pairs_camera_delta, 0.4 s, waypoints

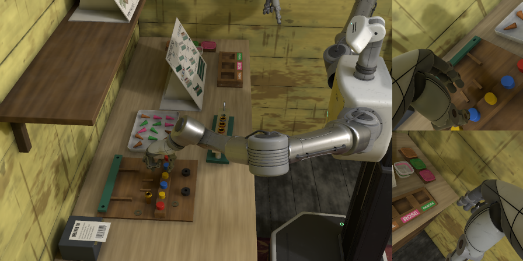R 346 -521 2067, 0 79 61, -31 -58 75, 104, tips 9 -10 133, 25 112 135, 7 113 135, -11 113 131. L -122 131 1586, 0 79 61, 96 17 -22, 39, tips 14 -23 134, 26 -78 135, 7 -78 135, -11 -44 71. Base. Camera 1189, 0 -79 -61

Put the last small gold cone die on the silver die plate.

R: position x=+0 y=+0 z=+0 | L: position x=-42 y=+55 z=-37 rotation rx=-0.1 ry=+0.7 rz=+0.8 index index_x=+0 index_y=+0 index_z=+0 middle middle_x=+0 middle_y=-1 middle_z=+0 ring ring_x=+0 ring_y=+0 ring_z=+0 | base forward=+0 left=+0 turn_left=+0.0
